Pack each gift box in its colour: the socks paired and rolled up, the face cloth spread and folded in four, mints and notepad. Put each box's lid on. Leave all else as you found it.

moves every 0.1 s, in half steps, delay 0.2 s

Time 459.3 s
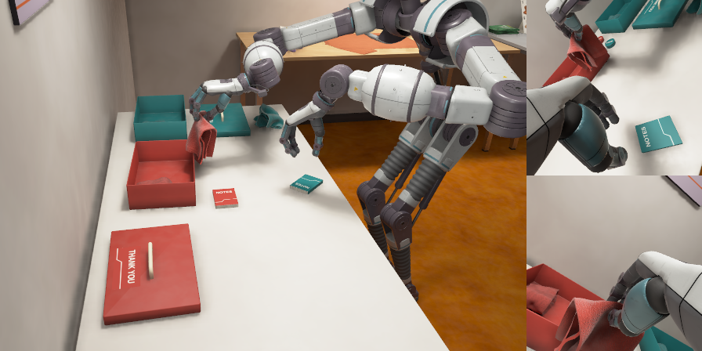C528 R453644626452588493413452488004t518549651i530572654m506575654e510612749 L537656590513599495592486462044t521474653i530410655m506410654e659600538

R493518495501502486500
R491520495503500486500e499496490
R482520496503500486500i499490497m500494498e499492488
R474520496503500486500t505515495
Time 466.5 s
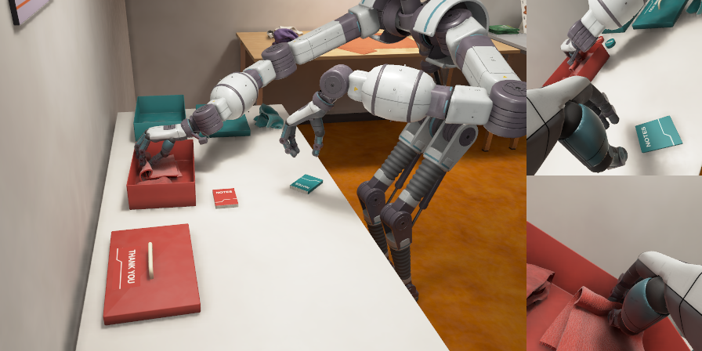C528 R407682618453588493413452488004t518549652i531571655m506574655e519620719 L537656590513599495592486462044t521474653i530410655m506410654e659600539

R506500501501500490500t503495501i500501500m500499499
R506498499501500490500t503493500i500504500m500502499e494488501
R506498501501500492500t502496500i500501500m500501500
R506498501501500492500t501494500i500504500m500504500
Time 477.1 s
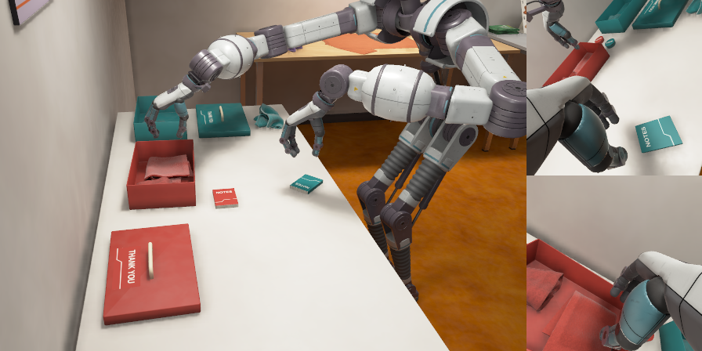C528 R425656623492600499401492486056t521520653i530596655m506596655e511605730 L537656590513599495592486462044t521474653i530410655m506410654e659600538

R496506520504500480500
R496506520504500480500
R496506520502500480500m500499500
R498508520502500478500
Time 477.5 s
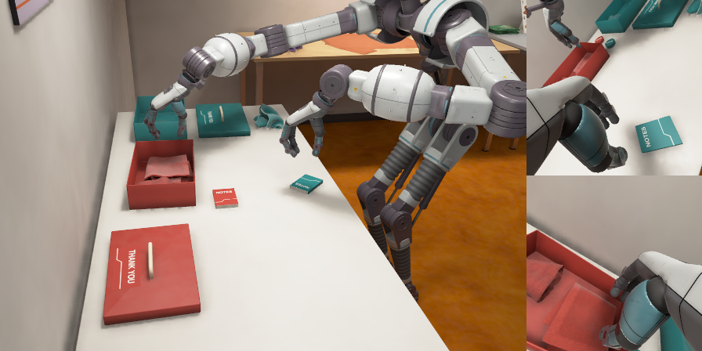C528 R425657626504600501401504487055t521521653i530595655m506596655e511604728 L537656590513599495592486462044t521474653i530410655m506410654e659600538

R498506520504500478500i500499500
R496506520504500480500
R496506520502500480500t500501500m500499500
R496506520502500482500
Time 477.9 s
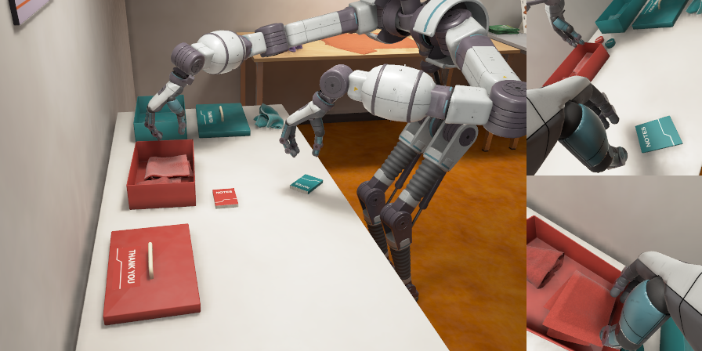C528 R425658631520598503403520487054t521521653i530595655m506595655e512602724 L537656590513599495592486462044t521474653i530410655m506410654e659600538

R497504512503500490500
hold
hold
R500500500500500500500
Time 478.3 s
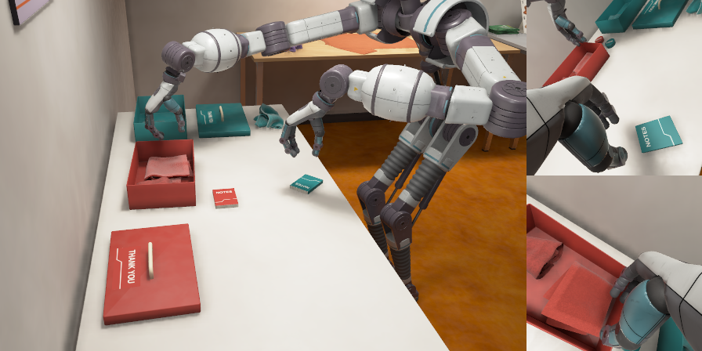C528 R425660634530595504406531487053t521521653i530595655m506594655e513600719 L537656590513599495592486462044t521474653i530410655m506410654e659600538

R500500500
R502500498t500498500i500502500m500502500
R511500487500500502500m500503500
R520502478500500504500m500502500
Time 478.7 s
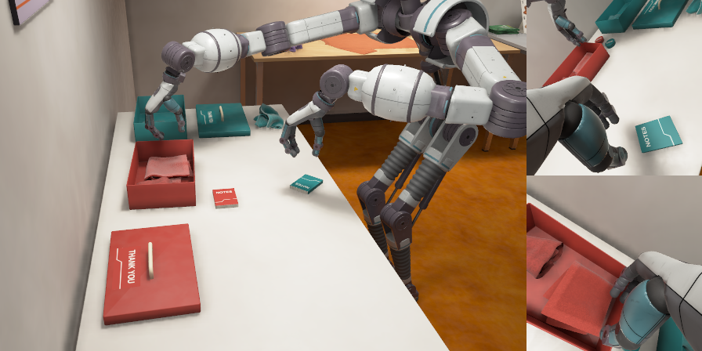C528 R425660634530595504406531487053t521521653i530595655m506594655e513600719 L537656590513599495592486462044t521474653i530410655m506410654e659600538

R524502474499500506500t500496500i500503500m500504500
R524502474499500506500t500498500i500501500m500501500e499506510
R524502476499500506500t500496500i500504500m500504500e497502508
R524500476499500506500t500499500i500501500m500501500
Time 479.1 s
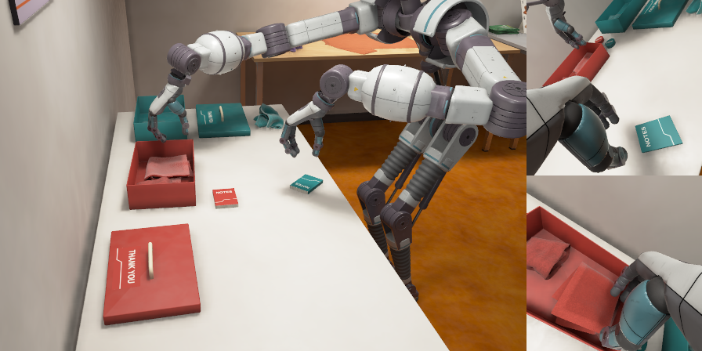C528 R429660630527596504405527487059t521518653i530597655m506598655e513601720 L537656590513599495592486462044t521474653i530410655m506410654e659600538

R524502476498500504500t500496500i500504500m500504500
R524502474500500504500t500499500i500501500m500501500
R524502474501500506500t500496500i500504500m500504500
R526502474499500506500t500499500i500501500m500501500
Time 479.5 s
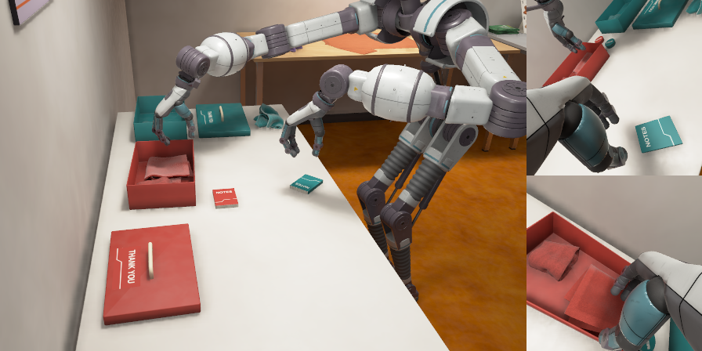C528 R434660624523597503404523487065t521516653i530600655m505601655e512602721 L537656590513599495592486462044t521474653i530410655m506410654e659600538

R524504476498500504500t500496500i500504500m500504500
R524504474498500504500t500499500i500501500m500501500
R524502474499500506500t500496500i500504500m500504500
R526502474499500506500t500499500i500501500m500501500
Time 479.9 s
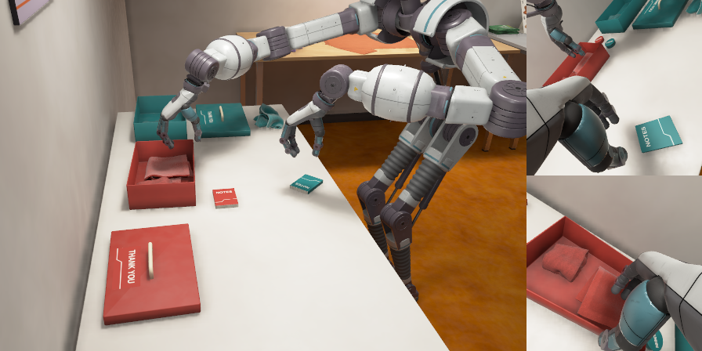C528 R439661619519598503403519487071t521513653i530603655m505604655e513604720 L537656590513599495592486462044t521474653i530410655m506410654e659600538

R526502474501500506500t500495500i500504500m500504500
R524502474500500504500t500498500i500501500m500501500
R518506476498500504500t500495500i500504500m500504500
R514512479t500499500i500502500m500501500e503500490
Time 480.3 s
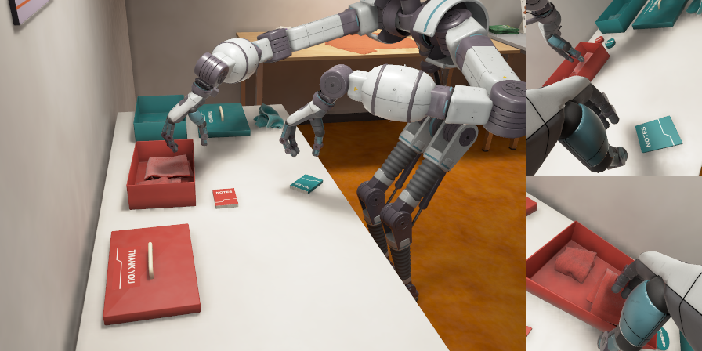C528 R444661613514599502402515487077t521510653i530606655m505607655e514606719 L537656590513599495592486462044t521474653i530410655m506410654e659600538

R512516481500500502500t501496500i500505500m500504500
R510514481500500502500t501498500i500502500m501502500
R510514481500500504500t500495500i500504500m501505500
R512514481t500498500i500501500m500502500
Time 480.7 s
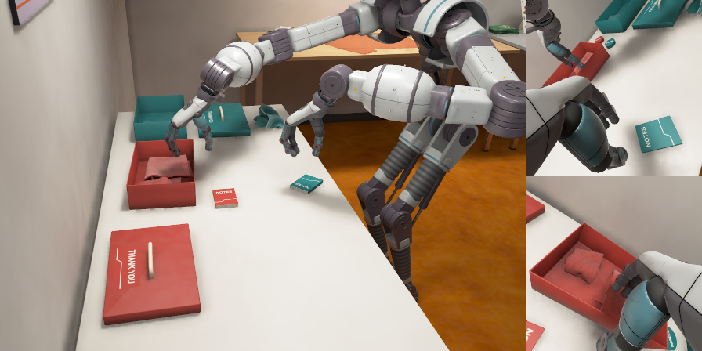C528 R447664608512599502402513487084t521506653i530610655m505610655e515606716 L537656590513599495592486462044t521474653i530410655m506410654e658600538

R512514481498500502500t500496500i500504500m500504500
R510514481498500502500t500498500i500502500m500502500
R510516481498500504500t500495500i500505500m500505500
R512516481t500493500i500507500m500507500
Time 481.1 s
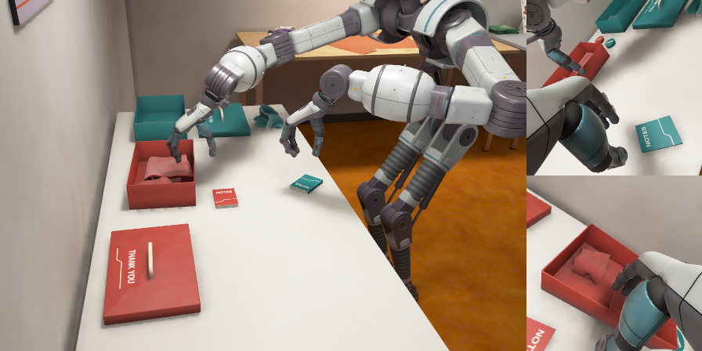C528 R449667604510599501401510487091t521503653i530614655m506614655e517608713 L537656590513599495592486462044t521474653i530410655m506410654e659600538

R509522487t500490500i500510500m500510500
R502530496t500491500i500509500m500509500
R500534502t500494499m500506500
R500534502
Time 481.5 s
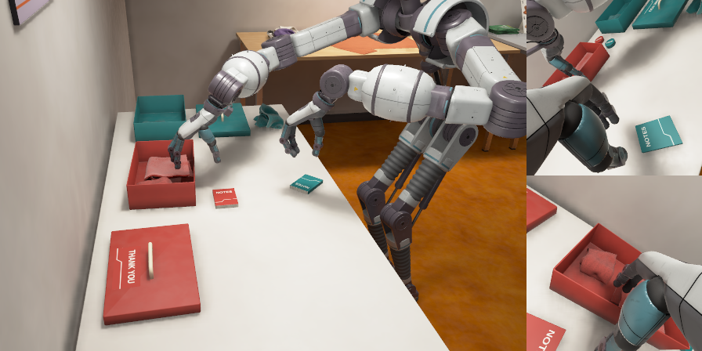C528 R451672601509600501401509487113t521491653i530625655m506624655e519611710 L537656590513599495592486462044t521474653i530410655m506410654e659600538

R500534500
R500534500
R500532498e506508495
R500532500
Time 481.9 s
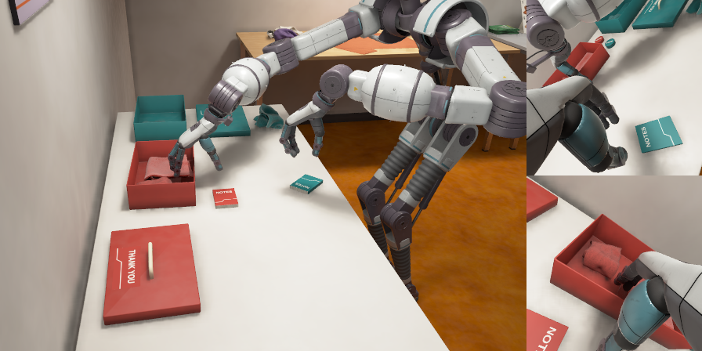C528 R451679601509600501401509487118t521489653i530627655m506627655e520614710 L537656590513599495592486462044t521474653i530410655m506410654e658600538

R500520500
hold
hold
hold
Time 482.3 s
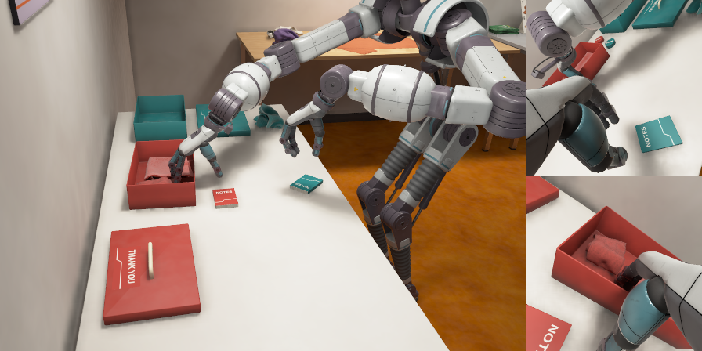C528 R451684601509600501401509487118t521489652i530627655m506627655e521616709 L537656590513599495592486462044t521474653i530410655m506410654e659600538

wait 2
R500506500
R500508500
R500506500
hold
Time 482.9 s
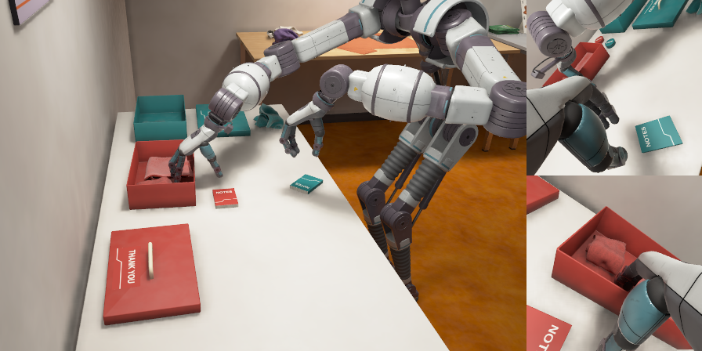C528 R451685601509600501401509487118t521489652i530627655m506627655e521616708 L537656590513599495592486462044t521474653i530410655m506410654e659600538

hold
R500502500
R500504500
R500504500
hold
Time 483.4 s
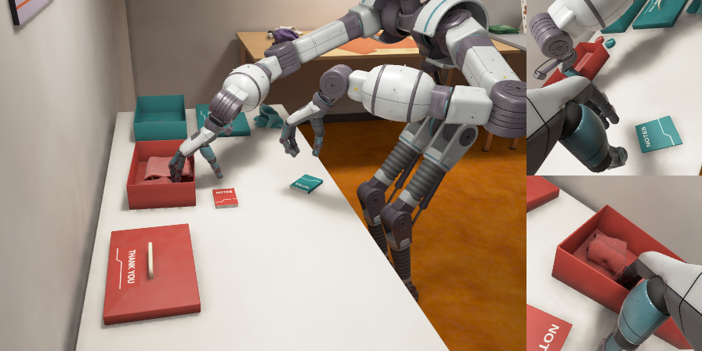C528 R451685601509600501401509487118t521489652i530627655m506627655e522616708 L537656590513599495592486462044t521474653i530410655m506410654e659600538

hold
R500502500
R500504500
hold
hold
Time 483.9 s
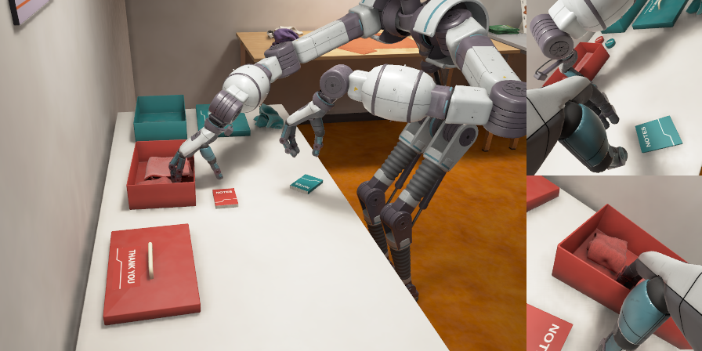C528 R451686601509600501401509487118t521489652i530627655m506627655e522617708 L537656590513599495592486462044t521474653i530410655m506410654e659600538

R500504500
R500506500m500501499
hold
Rm500501500
hold
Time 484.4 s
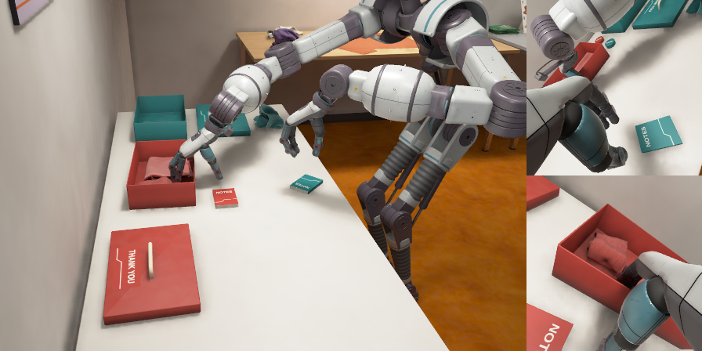C528 R451686601508600501401508487118t521489653i530627655m506627654e522617708 L537656590513599495592486462044t521474653i530410655m506410654e659600538

hold
R504502502
R508504503
R511504505
R512502505m500498501
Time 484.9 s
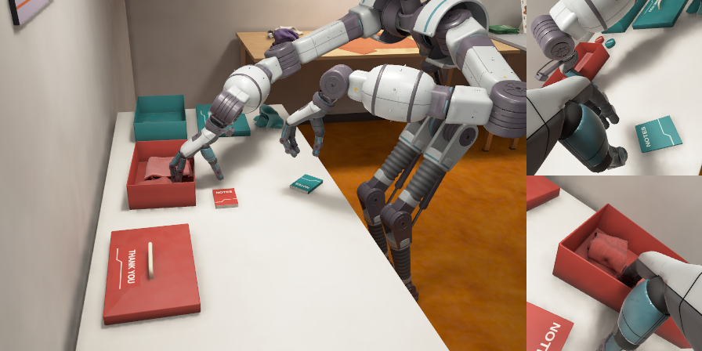C528 R452686601508600501401508487119t521489653i530627655m506629654e522617709 L537656590513599495592486462044t521474653i530410655m506410654e659600538

R514502503
R514502503m500497501
R512504503m500496501
R512504503
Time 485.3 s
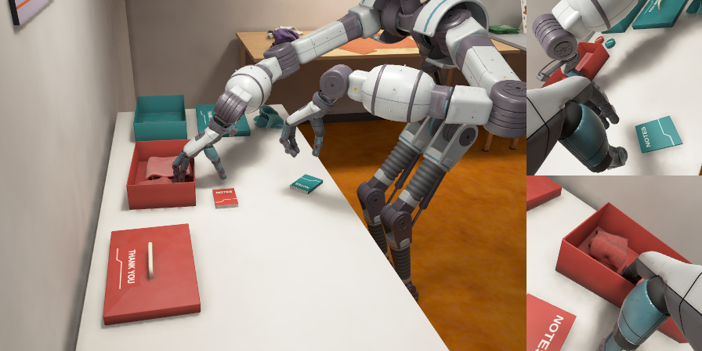C528 R454686602508600501401508487119t521489653i530627655m506630654e521618711 L537656590513599495592486462044t521474653i530410655m506410654e659600538

R514504503m500496501
R512502503
R508494501m500496500
R502484502
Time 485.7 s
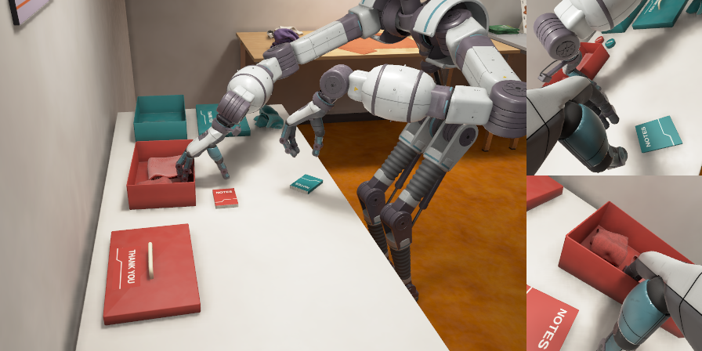C528 R457686602508600501401508487118t521489653i530627655m506628655e520619713 L537656590513599495592486462044t521474653i530410655m506410654e659600538

R498478500e494482501
R498476498m500502500
R496476498
R498478500t500502501i499499500m500501500
